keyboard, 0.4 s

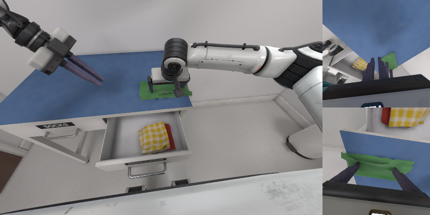R 23 367 406, -5 88 47, -99 0 -11, 127. L -242 270 345, 49 86 14, 20 -27 94, 13. Base. Head -7 52. Camera 1146, 0 78 62, 100 0 0

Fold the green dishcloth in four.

R> w5 i3 L> d19 f3 w23 i9 e13 l1
